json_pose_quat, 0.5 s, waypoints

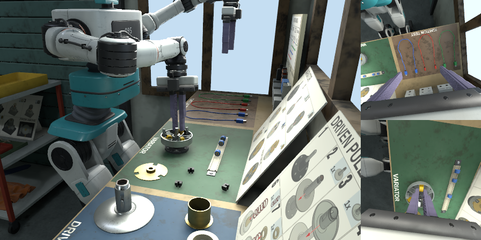R 386 -125 868, 10 -18 -98, 99 -1 10, 13. L 460 300 1081, 0 0 -100, 0 100 0, 128. Base. Camera 680 -951 1217, -31 89 -35, 94 33 0
{"right": {"position": [0.386, -0.125, 0.868], "rotation": [0.099, 0.710, 0.696, -0.027], "gripper": 0.013}, "left": {"position": [0.460, 0.300, 1.081], "rotation": [0.000, 0.000, -1.000, 0.000], "gripper": 0.128}, "base": [0.000, 0.000, 0.000]}

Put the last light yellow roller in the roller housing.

{"right": {"position": [0.384, -0.125, 0.865], "rotation": [0.099, 0.710, 0.697, -0.027], "gripper": 0.000}, "left": {"position": [0.460, 0.301, 1.081]}}
